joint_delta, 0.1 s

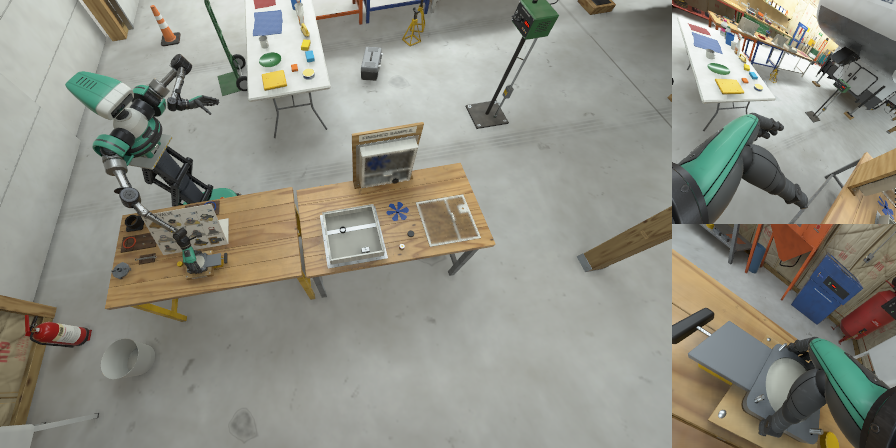R joints 66 52 -95 39 58 -42 79, 546 -625 57, 8 0 -100, 41 -91 3, 96, tips 16 -15 121, 21 111 122, 5 109 124, -12 109 121, -28 101 104. L joints 123 51 -103 133 -127 115 5, 459 219 483, 89 0 -46, 5 -99 10, 96, tips 15 12 123, 21 -106 124, 4 -106 125, -13 -107 122, -28 -104 102. Torso joints 402. Base. Camera 1606 -1002 1757, -16 42 -89, 97 23 -7

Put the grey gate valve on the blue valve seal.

R491479504460514513479499t497518503i499481505m501491501r499495501l500500500 L499496500497501501500500 B500500500
